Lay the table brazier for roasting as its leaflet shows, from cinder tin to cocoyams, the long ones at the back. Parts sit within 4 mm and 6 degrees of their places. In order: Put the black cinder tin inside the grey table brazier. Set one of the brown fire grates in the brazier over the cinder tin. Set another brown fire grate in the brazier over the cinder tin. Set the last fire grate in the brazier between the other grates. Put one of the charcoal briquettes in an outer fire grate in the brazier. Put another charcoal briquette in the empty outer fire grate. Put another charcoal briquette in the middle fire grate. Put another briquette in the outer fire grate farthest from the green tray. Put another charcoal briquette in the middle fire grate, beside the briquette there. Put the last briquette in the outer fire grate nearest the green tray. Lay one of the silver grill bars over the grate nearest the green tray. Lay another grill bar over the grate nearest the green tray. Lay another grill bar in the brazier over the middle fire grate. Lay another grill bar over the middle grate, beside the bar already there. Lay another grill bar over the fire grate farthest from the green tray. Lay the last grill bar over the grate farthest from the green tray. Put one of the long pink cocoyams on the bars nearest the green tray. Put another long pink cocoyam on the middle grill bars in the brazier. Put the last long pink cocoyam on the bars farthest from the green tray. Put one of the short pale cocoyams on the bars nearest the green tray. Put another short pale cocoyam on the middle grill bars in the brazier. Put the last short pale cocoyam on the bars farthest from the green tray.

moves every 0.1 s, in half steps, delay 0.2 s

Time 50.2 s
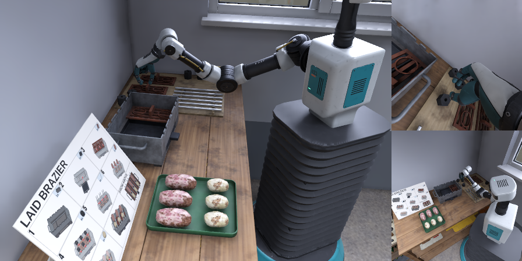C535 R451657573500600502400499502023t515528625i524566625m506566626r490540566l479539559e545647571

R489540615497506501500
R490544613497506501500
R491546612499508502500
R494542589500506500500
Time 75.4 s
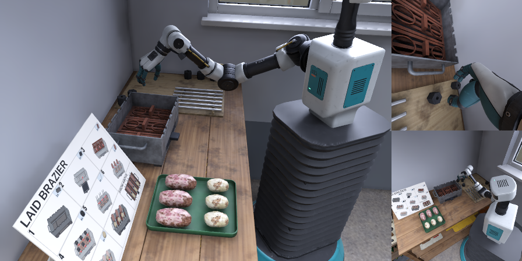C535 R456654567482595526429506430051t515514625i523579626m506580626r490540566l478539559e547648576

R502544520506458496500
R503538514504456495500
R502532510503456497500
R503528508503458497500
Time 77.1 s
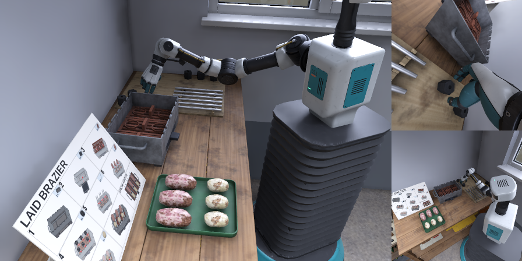C535 R456675574474594520476514404051t515514625i523579626m506580626r490540566l478539559e547646579

R503518499
hold
hold
hold
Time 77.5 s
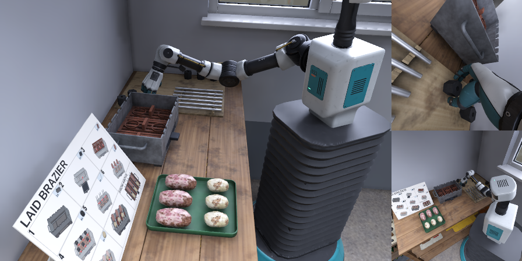C535 R456680574474594520476514404051t515514625i523579626m506580626r490540566l478539559e548647579

hold
Rt500507500i500494500m500494500
hold
Ri500493500m500494500
Rt500505500i500493500m500494500
Rt500501500i500498500m500494500
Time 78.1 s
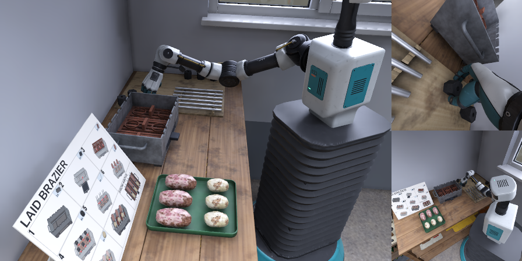C535 R456680574474594520476514404039t515520625i523573626m506574626r490540566l478539559e548647579

R504496500i500499499m500494499
Rt501506499i500495499m500499499
Rt501511498i500493499m500498499r500500498l501500498
Rt501516497i499492499m500496499r500500497
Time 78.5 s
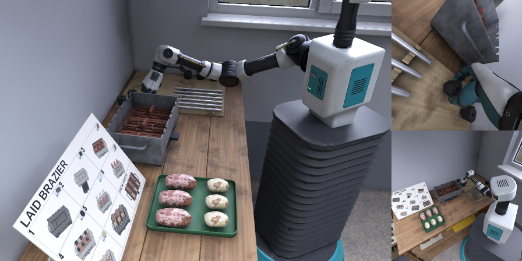C535 R456680574474594520476514404037t515518625i523571626m506570626r490540566l478539559e548647579

Rt501514497m500495498r500500497l501501497
R503494499i499492498r500500497
R503482499r500500497l501501498
R503466499r500500497l500500498
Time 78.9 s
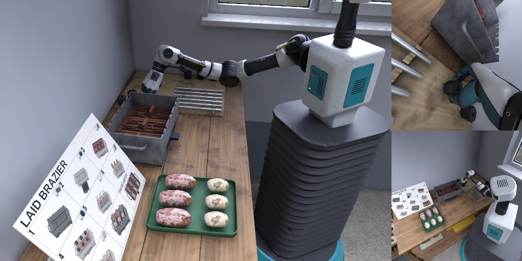C535 R456680574474594520476514404035t515521625i524571626m506571625r490540563l479540557e548647579

R503440497
R502418494r500501497l500500498
R500396480
R495388465500498500500r500501498l500501498
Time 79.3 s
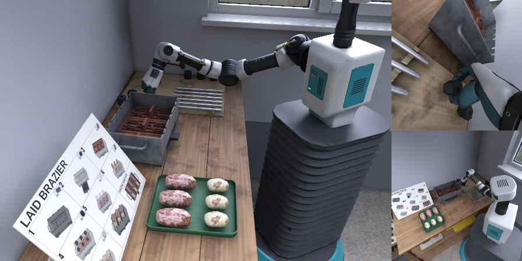C535 R456673574474594520476514404035t515521624i524570626m506571625r490540560l479540554e547644579

R491390441
R489398425500496500500r500501498l500501498
R488416408500496500500
R488434397500494500500
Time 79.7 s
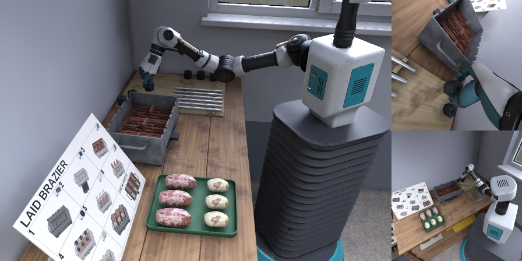C535 R454653566473594520477514404035t515521624i524570626m506571625r490541557l478541552e539637571

R488462386500492500500r499502499
R487484383502490501500
R489510389502490501500
R490528402500492500500
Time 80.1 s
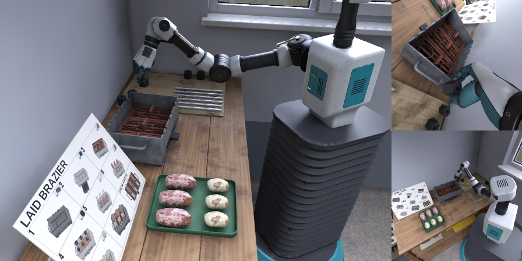C535 R451643544472594519482514403035t515521624i524570626m506571625r490543556l478541551e534631554

R496552439500496500500
R500566474
R503572497
R504560500
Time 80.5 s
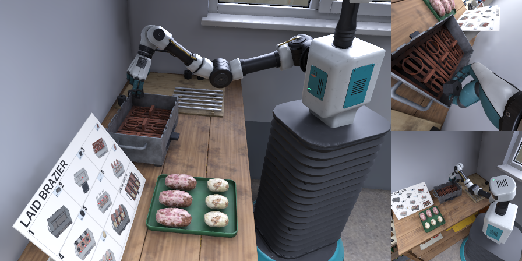C535 R449650531472594518485514402035t515521624i524570626m506571625r489543556l478541551e534634545

R503536499
hold
R503498497499498502500
hold
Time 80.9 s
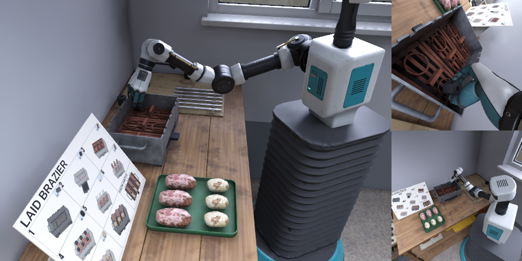C535 R449661531472594518485514402035t515521624i524570626m506571625r489543556l478541551e536639546

hold
hold
R502498501496502500500
R503500499492504499500
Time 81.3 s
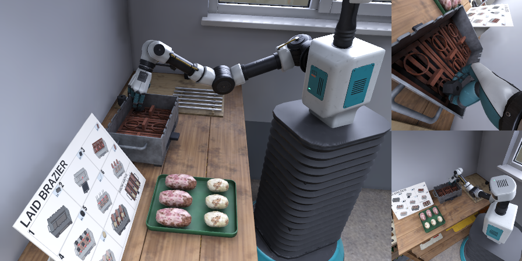C535 R449661531471594517486514402035t515521624i524570626m506571625r489543556l478541551e537640546

R504502502489504500500
R504502500489504500500
R502510501493502501500
R503516499
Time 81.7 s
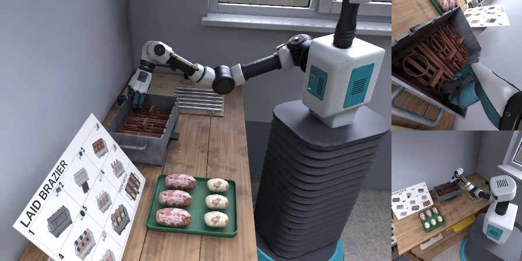C535 R449662531472595512484508402035t515521624i524570626m506571625r489543556l478541551e537641549

R503514499
R503506499t503513498
hold
hold
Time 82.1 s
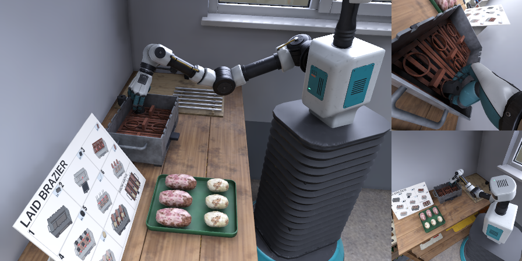C535 R449665531472595511484507402035t515521624i524570626m506571625r489543556l478541551e538642549

hold
Rt500507499i500496499m500498500
Rt499500500i500499500m500500501
Rt500498500i500502500m500502500
Rt500496500i500504500m500504500
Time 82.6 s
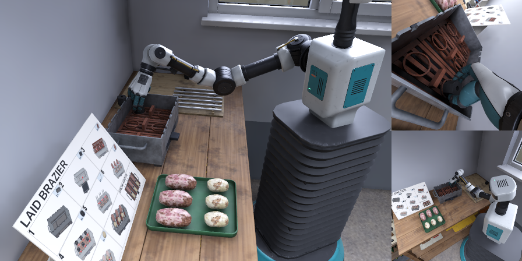C535 R449665531472595511484507402035t516520625i524570626m507571625r489543556l478541551e538642549

Rt500496500i500507500m500506500r500499502l500499501
Rt500498500i500505500m500504500r501496503l501497503
Rr500499505l501498505
Rt500501500r500499504
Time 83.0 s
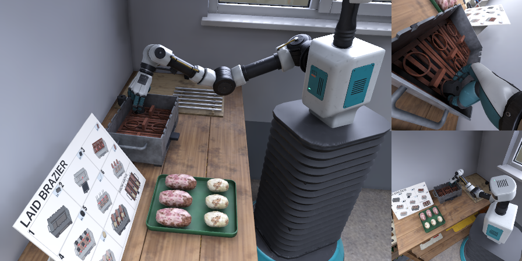C535 R449665531472595511484507402046t515516625i524577626m507576626r490542557l478540552e538642549

R503488497r500500506
R503476497l500501503
R503454499r500500504l500500504
R503432499r500500502l500500502
